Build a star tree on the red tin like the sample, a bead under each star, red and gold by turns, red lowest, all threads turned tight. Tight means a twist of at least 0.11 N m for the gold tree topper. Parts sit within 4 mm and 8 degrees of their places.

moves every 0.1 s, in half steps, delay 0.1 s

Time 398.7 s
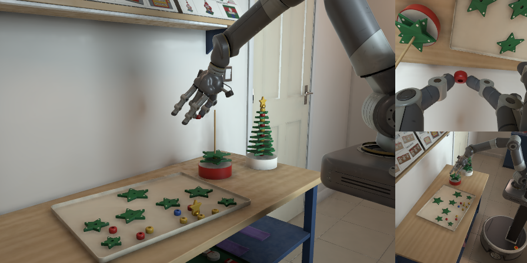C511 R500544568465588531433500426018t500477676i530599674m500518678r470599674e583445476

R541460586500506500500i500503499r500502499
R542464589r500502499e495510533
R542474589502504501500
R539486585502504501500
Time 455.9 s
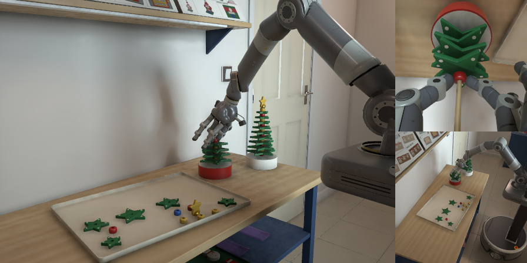C511 R517578604467588534429500429018t500476676i530594676m500517678r470594676e574461506

Rt500497500m500503500
Rt500496500m500504500
Rt500489500i500513493m500514500r500514492
Rt500492500i500517491r500517491
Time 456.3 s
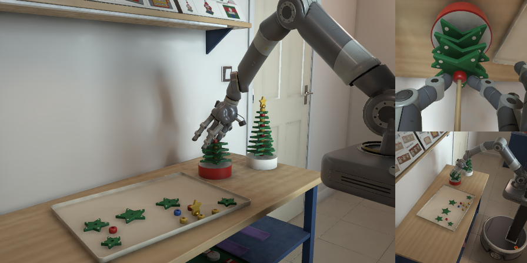C511 R517578604467588534429500429026t500472676i530595676m500522678r470596676e574461506

Ri500521488r500519488
Ri500514491r500515489
R504492497t500495500i500511492m500506500r500512491
R510474489t500494500i500508493m500506500
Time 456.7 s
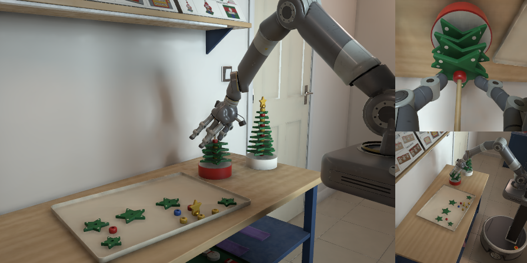C511 R517578603467588534429500429045t500465676i530617663m500533678r470618662e574461506

R523464475500496500500i500506495r500504496e522470473
R542468454500492500500e542458467
R544482432500490500500t500498500e555452464
R515494414499486502500e543460465
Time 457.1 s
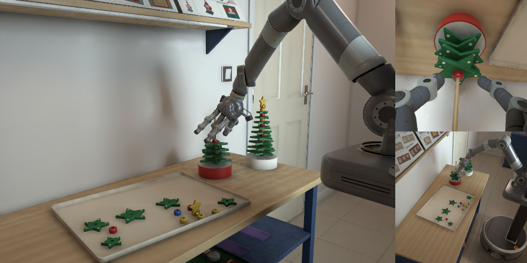C511 R524572596465588533432501427055t500460676i530624657m500538678r470624657e580455501

R477508405499482502500e524474467
R454516407500480500500r500501500e510486474
R445518411502478501500e501492483
R440516416501476503500e498496490
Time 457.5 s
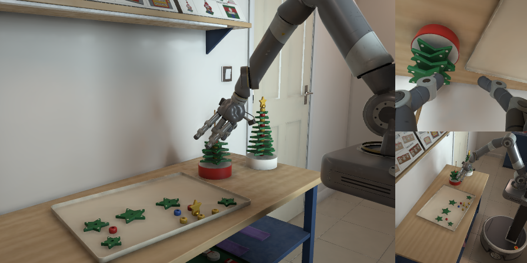C511 R518573575460587528443501418056t500459676i530625657m500539678r470626656e586448494

R437518419499474502500
R433518422499474502500e500504509
R432518421501474503500e505506522
R432516423500472504500e503510530
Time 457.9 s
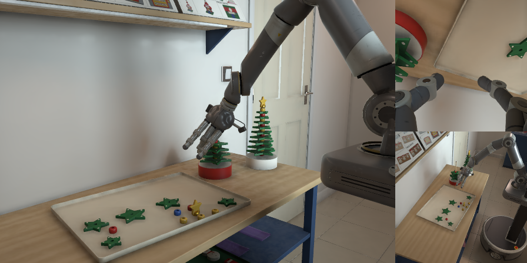C511 R503577557454587521460501408056t500459676i530625657m500539678r470625657e586448493

R430516424500472504500e496514531
R430518424500472504500e489518528
R430518424500472504500e483522527
R430518424498474504500e479524525
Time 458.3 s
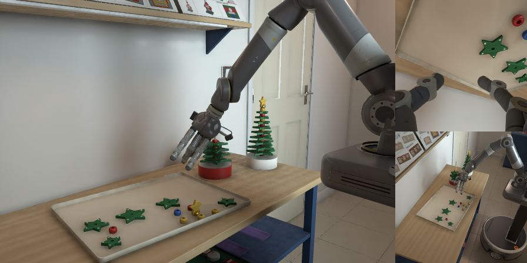C511 R488581540449585511480501402056t500459676i530625657m500539678r470625657e584451499

R429518426498474504500e471526519
R430520424500474504500e463528513
R430522424501476503500e458530509
R432524425499478502500e455534505
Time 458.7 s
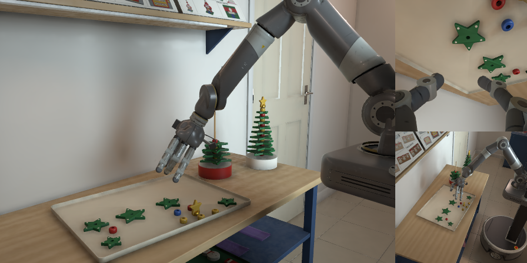C511 R472586523446584500500501400056t500459676i530625657m500539678r470625657e577457502

R433528426498482504500e452536499
R435532427498484504500
R439536433499486502500
R450544447501488503500
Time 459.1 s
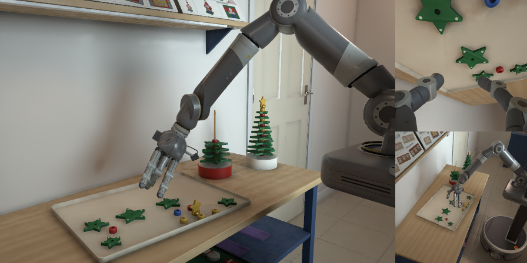C511 R457592507446584492514500401056t500459676i530625657m500539678r470625657e566464501

R466546464501492503500
R485542484
R497532496
hold
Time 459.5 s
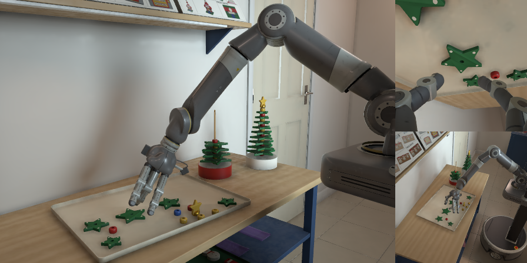C511 R450602500446583490519500402056t500459676i530624657m500539678r470625657e557473501

R502504501
hold
hold
R500516500t500505500m500494500
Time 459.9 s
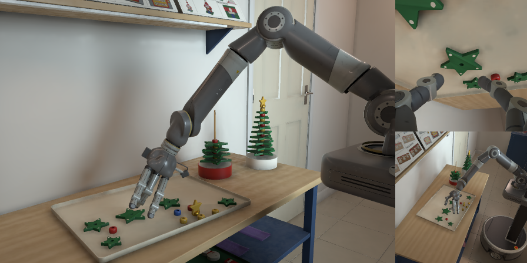C511 R450603500445583490519500402056t500459676i530624657m500539678r470625657e557475503

R500532500
R500538500t500505500
R500532500t500505500m500494500
R501522498t500505500m500494500
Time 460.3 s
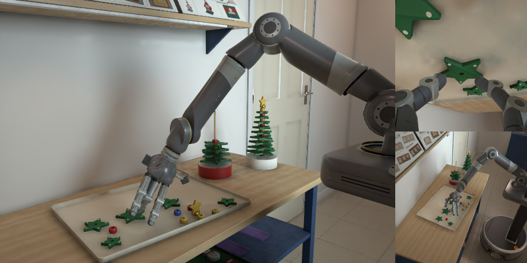C511 R450610500445583490519500402046t500463676i530624657m500533678r470625657e555478505

R502514501t500505500m500494500
R501508503t500505500m500494500
R500506500t500505500m500494500
Rt500505500m500500499
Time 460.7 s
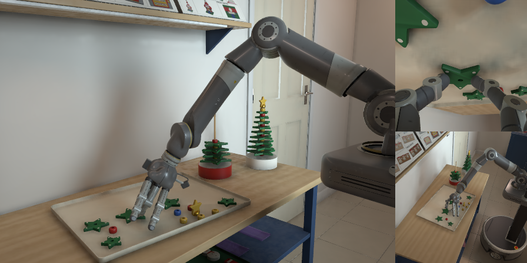C511 R450613500445583490519500402033t500469676i530624657m500526678r470625657e554481506

Rt500505500m500502500
Rt500505500
Rt500505500
Rt500505500
Rt500507497i500498502m500488496r500498501
Rt500515494i500493506m500475491r500495505
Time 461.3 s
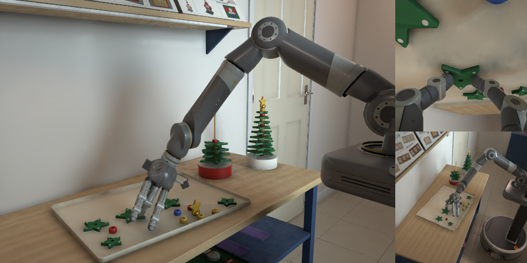C511 R450613500445583490519501402028t500475676i530624657m500527678r470625657e554481507

Rt500521491i500493506m500465485r500493506
Ri500492506r500492506
Ri500492506r500492506
Ri500492506r500492506
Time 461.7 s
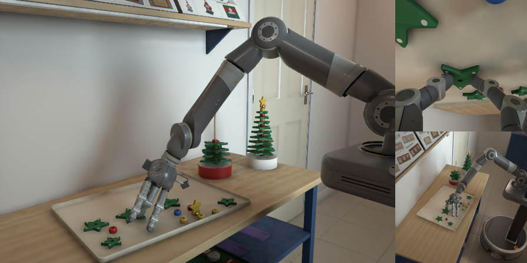C511 R450613500445583490519500402028t500475676i530616664m500526678r470616664e554481506

Ri500492505r500492505
R502498501i500492505r500492505
R502484501i500492505r500492505
R501462503t500520492i500492505m500469487r500492505
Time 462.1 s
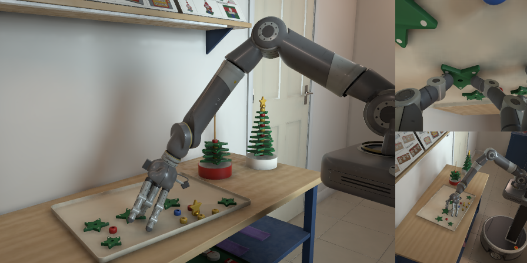C511 R451613500445583490519500402028t500475676i530607670m500526678r470606670e554481507

R509440513t500517493i500492504m500473489r500492504
R519424529500502500500t500512496m500481494
R531420546500508500500t500511496i500496502m500482494r500497501
R538422556498514499500t500513495i500496502m500479492r500497501
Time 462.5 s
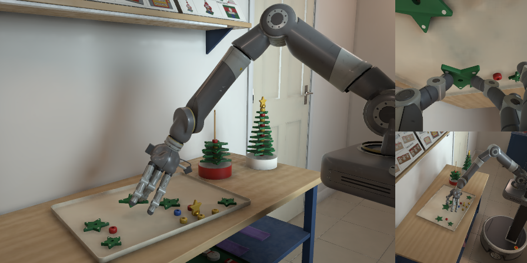C511 R454599504445583491517500401028t500475676i530598675m500526678r470597675e560473505

R544426561498518499500t500515494m500475491r500497501
R545428564500520500500t500517493i500498500m500472489
R546432566500522500500t500520492i500499500m500469487
R547434569500526500500t500522491m500466485
